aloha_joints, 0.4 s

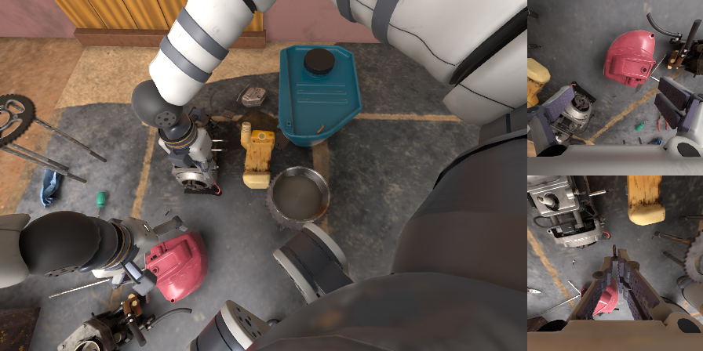R joints 140 16 54 95 -89 -56 -46, 477 -75 247, -4 -2 -100, -84 -55 5, 8. L joints 158 9 29 122 75 31 -70, 389 117 254, 0 0 -100, 0 100 0, 120. Torso joints 16. Camera 223 -39 726, 26 -25 -93, -69 -73 0
[2.764, 0.155, 0.507, 2.137, 1.317, 0.546, -1.224, 1.00, 2.441, 0.280, 0.944, 1.661, -1.550, -0.986, -0.797, 0.06, 0.016]

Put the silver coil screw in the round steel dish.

[2.764, 0.155, 0.507, 2.138, 1.315, 0.547, -1.221, 1.00, 2.523, 0.420, 0.920, 1.944, -1.513, -1.048, -0.464, 0.05, 0.016]
